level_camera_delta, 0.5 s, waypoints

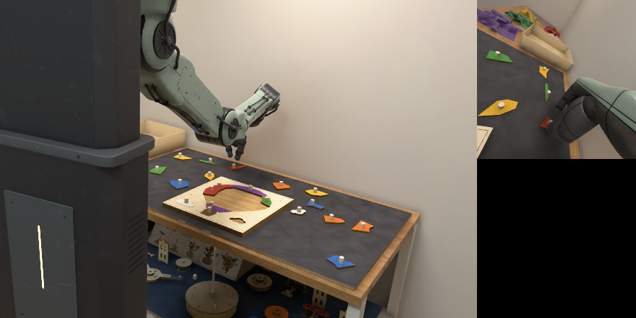R 23 507 1552, -1 100 -1, -60 0 80, 8, tips 20 37 148, 21 75 151, 8 53 89, -13 49 79. Base. Camera 579, 2 32 95, 100 -8 0

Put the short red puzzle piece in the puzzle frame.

R502506512501496499499t500500500i500500500m500500500r500500500
